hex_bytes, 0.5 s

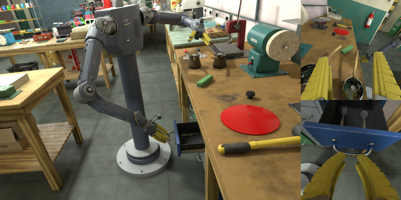R 1 846 1062, 71 70 -1, -1 0 -100, 29. L 307 354 1467, -12 30 -95, -95 -32 2, 110. Camera 885, -6 46 88, 99 12 0

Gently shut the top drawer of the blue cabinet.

A69803A69800800800BF0800800800800800800002
